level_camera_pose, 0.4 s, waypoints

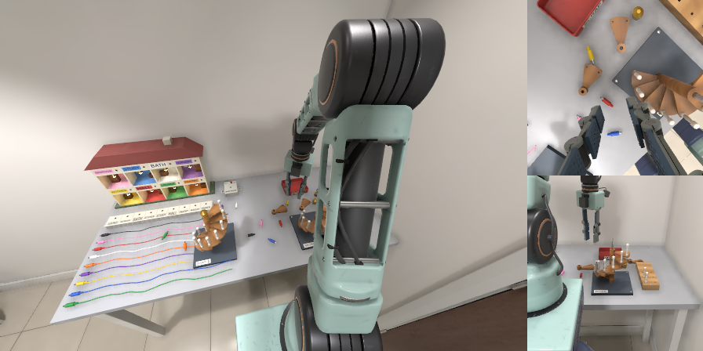R 126 535 495, 0 100 -1, 92 -1 -38, 36. Base. Camera 730, 0 67 74, 100 0 0
R532634374500600499592499462036 B500500500

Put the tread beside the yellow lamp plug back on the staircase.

R513666382500600500589500455036
